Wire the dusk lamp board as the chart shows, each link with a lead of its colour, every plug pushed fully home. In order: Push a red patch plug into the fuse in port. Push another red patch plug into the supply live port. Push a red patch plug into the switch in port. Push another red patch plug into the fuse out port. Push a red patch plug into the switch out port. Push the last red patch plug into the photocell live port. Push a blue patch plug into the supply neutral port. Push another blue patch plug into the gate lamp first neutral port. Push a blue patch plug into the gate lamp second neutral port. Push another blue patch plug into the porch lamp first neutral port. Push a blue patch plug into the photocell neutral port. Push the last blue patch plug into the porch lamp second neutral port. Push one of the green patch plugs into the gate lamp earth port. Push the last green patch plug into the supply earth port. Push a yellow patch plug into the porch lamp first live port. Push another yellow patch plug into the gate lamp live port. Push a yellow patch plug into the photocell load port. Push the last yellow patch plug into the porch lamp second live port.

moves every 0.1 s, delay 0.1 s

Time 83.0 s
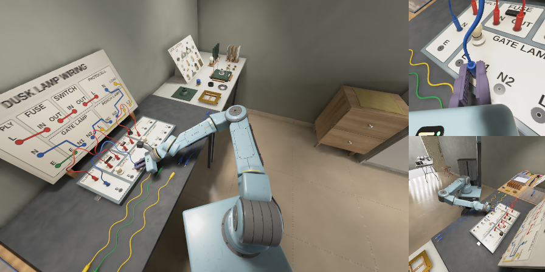C550 R417657335412533466464500593012e538615374

R500506499
R500511499
R500514499
R499515499
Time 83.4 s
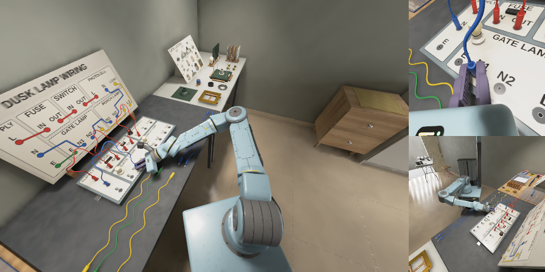C550 R417658335412533466464500593011e538617374

hold
hold
R500507500501500498500
R500503501500501500515
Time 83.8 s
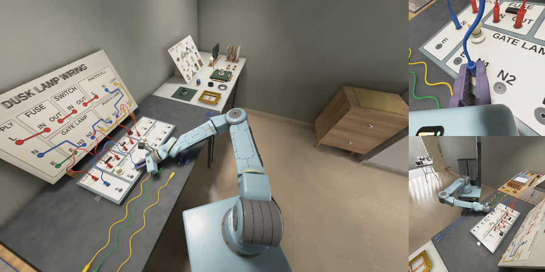C550 R417659335411531466464500593011e538619374

R500502501
R499500500
hold
R501499501
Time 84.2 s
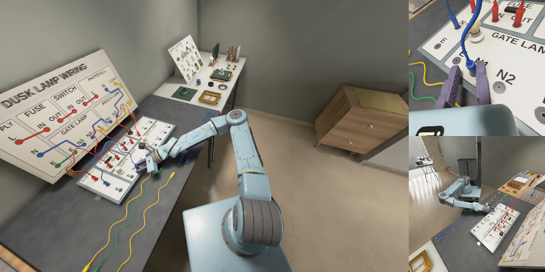C550 R417659335411531467465500594027e539621374

R505497505
R509495509501499500500
R515492511501496498500
R520491510502493495500e498434493
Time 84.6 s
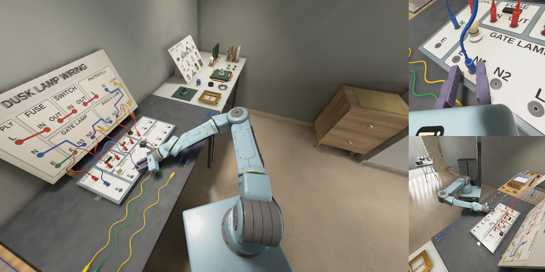C550 R419658337411531466465500594027e540616374

R524491510503489493500e492428487
R527493510504486491500e487430482
R529495510505485491500
R531497509505485492500
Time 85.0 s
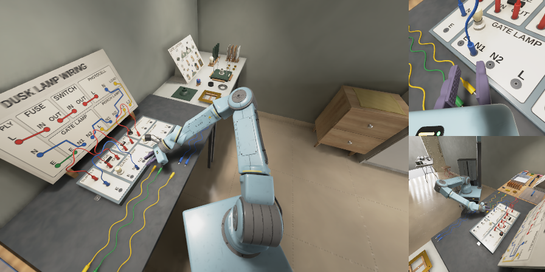C550 R429654342421541455451500587027e538587369

R531499509505484492500
R531500508506484492500
R532502507506483494500
R533503508505483495500
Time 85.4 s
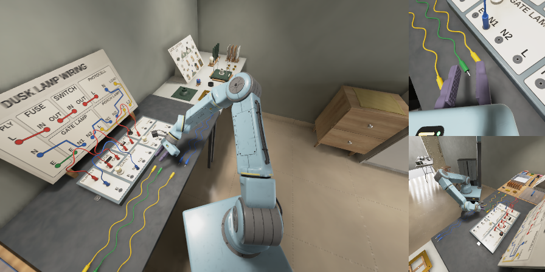C550 R443653346438554443432500573027e534570361

R533505508505483495500
R532507506505483496500
R529510506504484497500
R524512505504486497500
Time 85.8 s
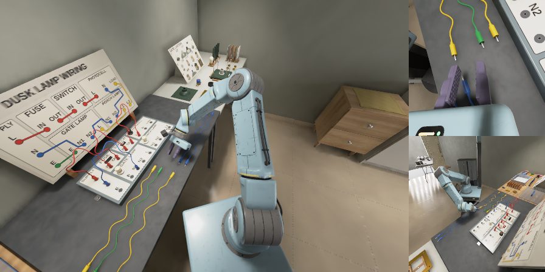C550 R458654350458562434416499554027e534566359

R516513503503490498500
R509513501502493499500
R504509501
R501504500
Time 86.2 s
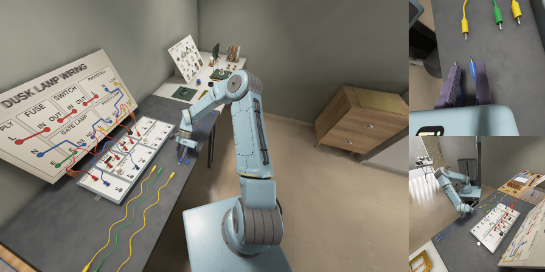C550 R465660351470566431408500540027e533568360

R500501500
hold
hold
hold
R501507500500498500500e501508505
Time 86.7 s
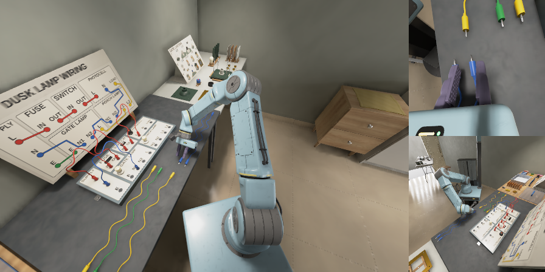C550 R465660351471567431408500539027e533569361

R501514499500497500500
R501516500
R500514500500499500500
R500511500
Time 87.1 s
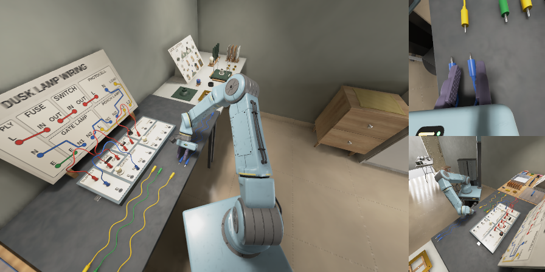C550 R466665351473566431407500536027e532573363

R500507500
hold
R500501500
R500501500500500500490
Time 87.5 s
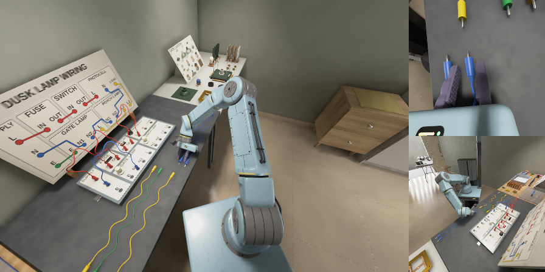C550 R466669351473566430407500536027e532576364

R500501500500500500490
R500501500500500500490
R500501500500500500479
hold
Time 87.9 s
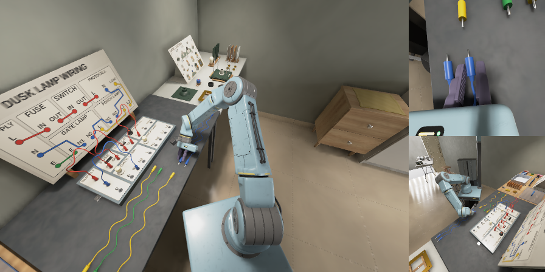C550 R466669351473566430407500536015e532576364

hold
hold
hold
R499496499503498499500
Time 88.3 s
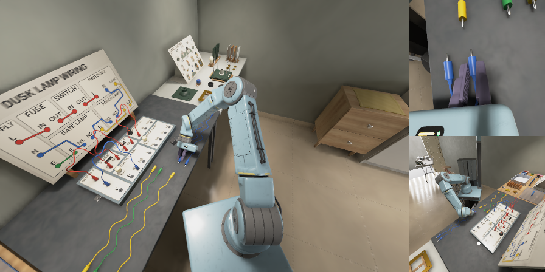C550 R466669351473566430407500536011e532576364

R498491499506496498500
R497489499510493496500
R497490500514491495500
R495491499516490496500
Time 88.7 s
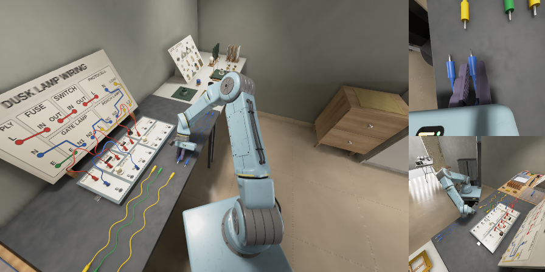C550 R465665351481575437404500529011e528570361

R495492498515490496500
R494493499515490497500
R493493499516490497500
R493493499516490498500
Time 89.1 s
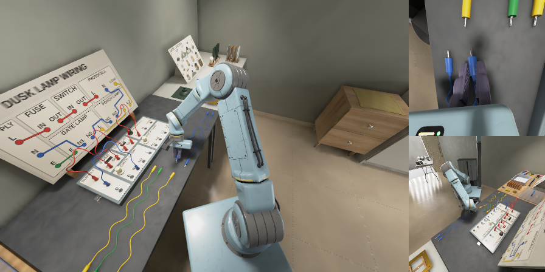C550 R463662350493589454401500514011e519559352

R492493499516490499500
R491493498516490499500
R490493498516490499500
R490494498516490500500
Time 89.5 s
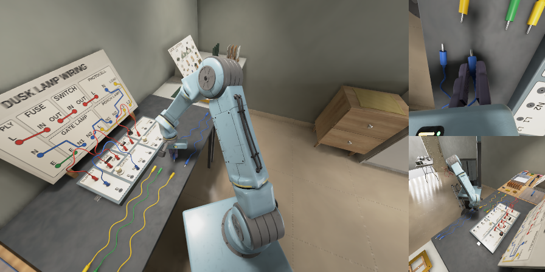C550 R459659349500597477400500498011e510550342

R491494499516490501500
R490494499516490502500
R489494498516490503500
R487494498516490503500
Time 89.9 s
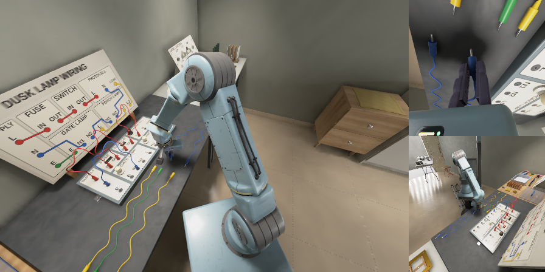C550 R454656349499600501402500483012e503543330

R487494498516491503500e484490472
R486495498516491504500e483491470
R486495498515490505500e480492466
R487495498513491504500e481494468
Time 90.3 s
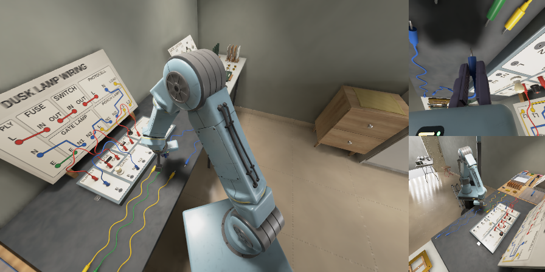C550 R449654348492597524405500468012e496538318

R489496498510494504500e482497471
R490497499509495504500
R491497499508495503500
R493498499505497502500
